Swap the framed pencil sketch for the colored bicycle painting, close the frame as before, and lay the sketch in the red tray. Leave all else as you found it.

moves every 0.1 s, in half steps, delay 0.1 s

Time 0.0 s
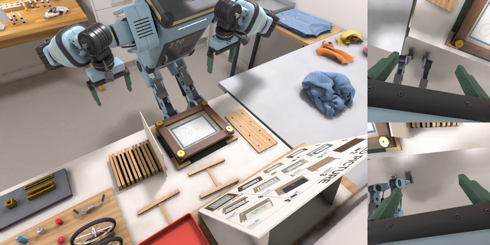C549 R433635398500600500420499439110e374613434 L534634442499600500421499439110e586612489

hold
B501499500
B502495498
B504490497
B506484495
B508480494
B510476492
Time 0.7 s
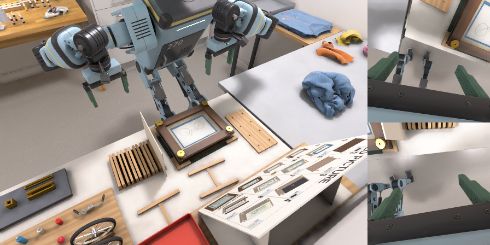C549 R429635395500600499420499440110e371613431 L531634438499600500420499439110e583612484

B512472491
B513469490
B513467490
B514465489
B515464488
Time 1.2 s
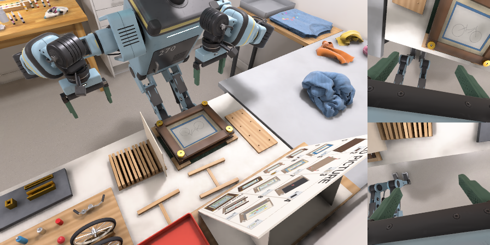C549 R416635382500600500418499443110e359613420 L519634421499600500418499442110e573612466

B515464488
B514464489
B514465489
B514467489
B513470490
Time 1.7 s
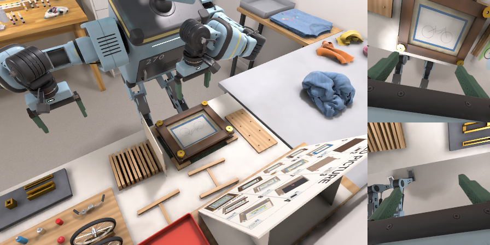C549 R396635365500600500415500447110e340613405 L501634399499600500416499446110e556612439

B511473491
B510476493
B508480494
B506485495
B504490496
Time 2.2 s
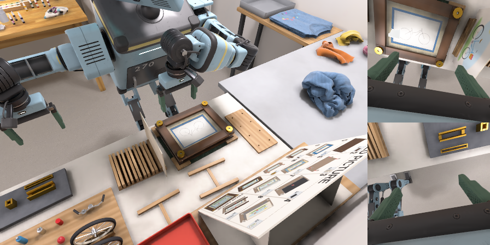C549 R384635355500600500414500449110e331613398 L490634387499600500414500449110e548612427

B502495498
hold
hold
E502500
E517502
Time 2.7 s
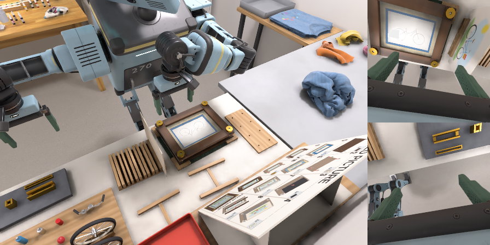C549 R382635354500600500413500450110e328613397 L488634385499600500414499449110e545612424

E545506
E579511
E609515
E630518
E637519
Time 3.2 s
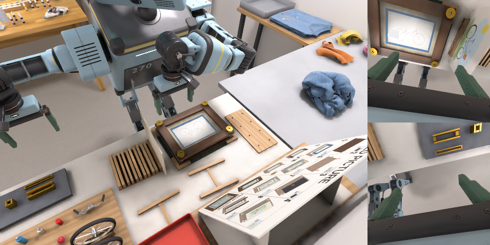C549 R382635354500600500413500450110e328613396 L488634385499600500414499449110e545612424

E631518
E611515
E579511
hold
hold
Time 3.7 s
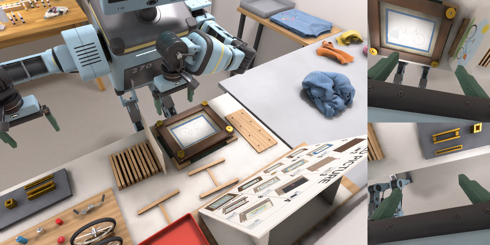C549 R382635354500600500413500450110e328613396 L488634384499600500414499449110e545612424

hold
hold
hold
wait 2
L512506516500544500460e531470515
L526512531500588500460e557438533
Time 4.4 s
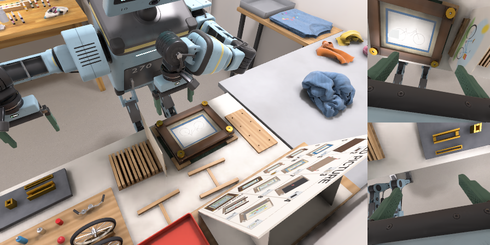C549 R382635354500600500413500450110e328613396 L488634384499600500414499449110e545612424

L534512538500602500460e563424543
L533512539502604501460e552432543
L531514538502604501464e542468535
L529514537502604501500e540508527
L529514537502604501500e534524521
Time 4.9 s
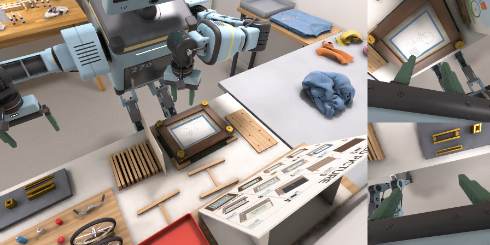C549 R382635354500600500413500450110e328614397 L496639395500600500412500547036e562599436

L530510536500604500500e534502529
L531514538501604498500e537498532
L529512537500604500500e532514529
L529514537502604501500e531524527
L530514536503602499500e531526527
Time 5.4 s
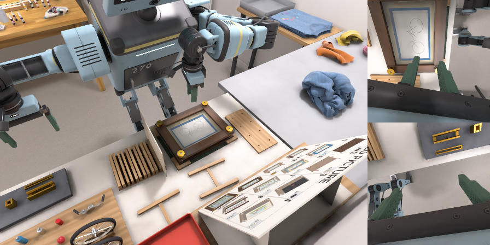C549 R382635354500600500413500450110e328613396 L504641405500600500482500598035e570601442

L530514536500602500500e530506533
Re499498502 L529514537500604500500e533498539
L529512537500604500500e529508537
L529514537502604501500
L530518536502604501500
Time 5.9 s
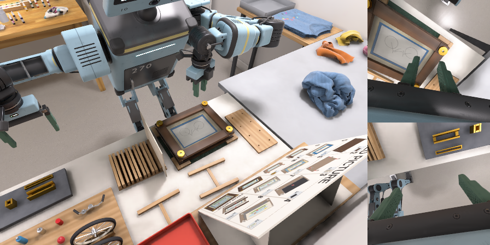C549 R382635354500600499413500450110e328613397 L513646416500600500579500561035e580606454

L527522534500604500500
L518532524500604500500e517530526
L510542515500604500500e511532518
L505548507502604501500e504538509
L502546501500596500500e502532505
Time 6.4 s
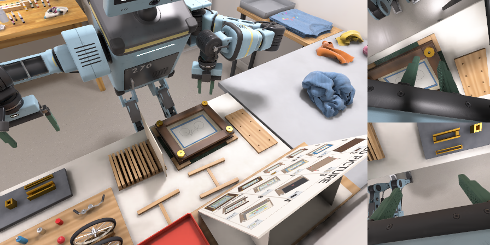C549 R382635354500600500413500450110e328613397 L518654423500600500594500467035e584615460

L500528500500560500500
hold
L500500500500502500500
hold
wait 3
R502500501501502498500
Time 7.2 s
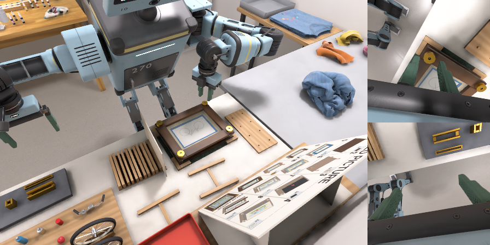C549 R382635354500600500413499450110e328613396 L518660423500600500576500435035e584618460

R503502502500502496500
R504502500500502496500
R504502500503504495500
R506502501502506492500
R508504502502506492500e499512502 Le500502500
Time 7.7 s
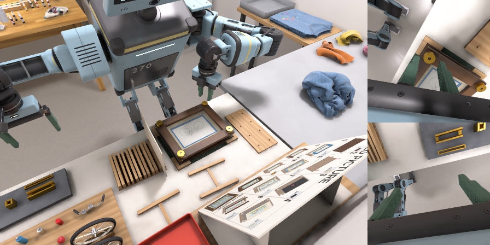C549 R383635354505600501412505453110e328614397 L518660423500600500576500435035e584618460

R510504503502504492500e499512502
R512502502503506490500e501510503
R511504504504508489500e501512503
R514504503503508486500e500514504
R517504503503508486500e501512503
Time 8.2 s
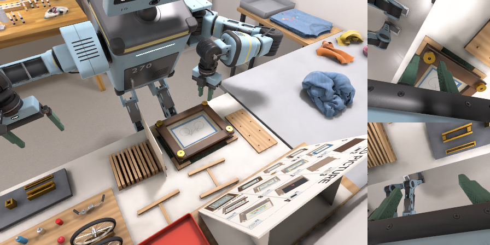C549 R386636355514599503410514458110e328617398 L518660423500600500576500435035e584618460

R519502504505508487500e498512503
R520502505506508485500e502514501
R521502503507508483500e503518499
R524502502508508482500e503520499
R528502504508510482500e502520501
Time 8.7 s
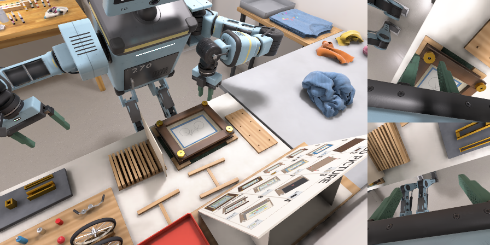C549 R392637356529596507410529466110e328620398 L518660423500600500576500435035e584618460

R529498505509510480500e502520501
R532496504510508478500e503522499
R535496504512508479500e505524496
R536494505512508479500e508524493
R541492505513506477500e508524493
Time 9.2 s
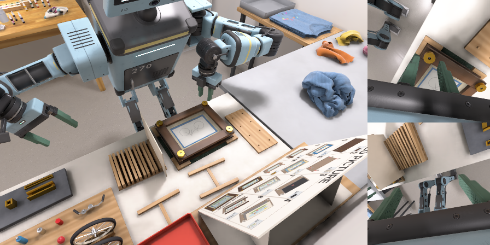C549 R401637357547587514416549478110e329626398 L518659423500600500576500435035e584618460

R543490506513506477500e514526487
R543486506516506477500e515528486
R545482505517506478500e516524484
R547480506517504478500e517522482
R549478507517502478500e517520482
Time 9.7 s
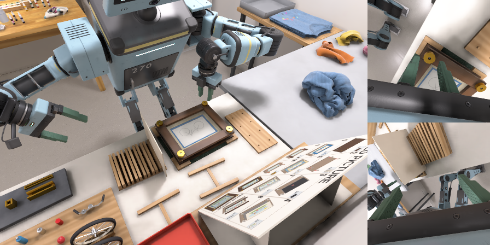C549 R415632359567571523429570492110e333634393 L518659423500600500576500435035e584618460

R551474508519502479500e522522478
R552470509519500479500e526524474
R551468511519498479500e526520474
R550466512520498481500e526514474
R550462512522496482500e528510470
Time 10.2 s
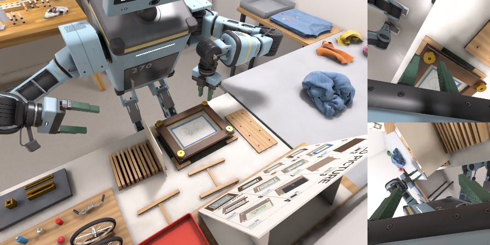C549 R429624362578551536443582506110e340639386 L518659423500600500576500435035e584618460

R549460514522496485500e529508468
R549460514523496488500e532508468
R549464514522494489500
R550468512524494495500
R549474511525494500500
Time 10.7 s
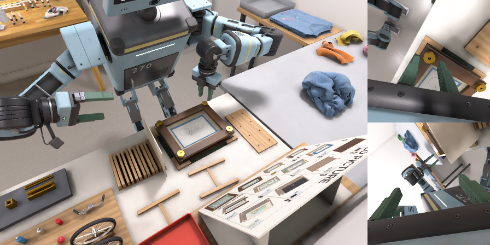C549 R442614366580535548450584520110e347640379 L518659423500600500576500435035e584618460

R551484508524496507500
R553492505523496513500e547494462
R555500504523496520500e549490461
R558510503522498526500e554488462
R561518502519500531500e557484464
